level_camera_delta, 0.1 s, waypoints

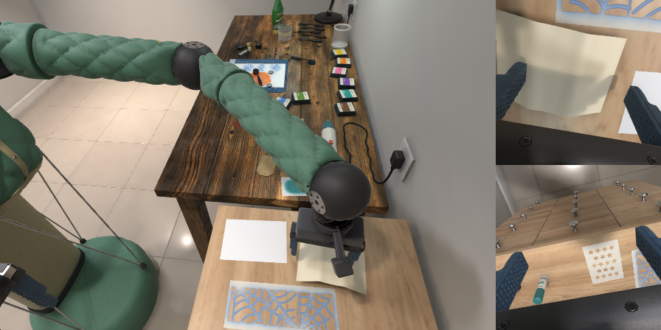R -273 337 53, 0 100 0, 14 0 99, 110. L 116 547 260, 1 100 0, -97 0 24, 100. Camera 1456, -5 73 69, 100 6 0

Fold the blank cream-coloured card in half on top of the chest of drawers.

R500502500 L508492492500500500500
